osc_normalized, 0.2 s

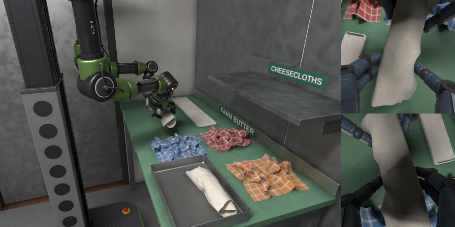R 400 54 919, 39 46 -80, 92 -19 34, 49, tips 0 -31 144, 12 34 146, -12 37 147. L 400 145 918, 39 -46 -80, -92 -18 -35, 48, tips 0 31 145, 12 -34 147, -12 -33 147. Base. Camera 77 -1019 1393, 29 88 -39, 95 -32 -1

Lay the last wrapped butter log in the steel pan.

[-0.040, -0.175, 0.003, -0.001, -0.006, -0.002, 0.45, 0.000, 0.000, 0.000, 0.000, 0.000, 0.000, 0.000, 0.000, 0.000, -0.044, -0.174, 0.008, -0.002, 0.000, 0.006, 0.47, 0.000, 0.000, 0.000, 0.000, 0.000, 0.000, 0.000, 0.000, 0.000, 0.000, 0.000, 0.000]
